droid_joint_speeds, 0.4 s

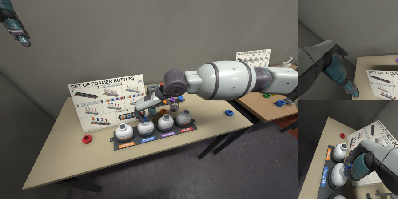R joints 112 60 -94 133 79 -49 6, 525 -79 141, 1 0 -100, 36 93 0, 8, tips 22 43 153, 34 72 154, 9 72 154. L joints -4 131 52 107 91 -83 79, 700 300 502, -2 0 -100, -85 -52 1, 119, tips 21 14 152, 30 -130 154, 6 -130 154. Torso joints 442. Base. Head -14 44. Camera 214 -20 582, 70 -18 -69, -25 -97 0

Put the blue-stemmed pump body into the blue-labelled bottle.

[0.00, 0.00, 0.00, 0.00, 0.00, 0.00, 0.00, 0.91, -0.001, -0.014, 0.003, 0.000, 0.008, 0.001, 0.001, 0.009, 0.002, 0.00, 0.00, 0.00, 0.00, 0.00, 0.00, 0.00, 0.00, 0.000, 0.000, 0.000, 0.000, 0.000, 0.000, 0.000, 0.000, 0.000, 0.000, 0.000, 0.000, 0.000, 0.00, 0.00]
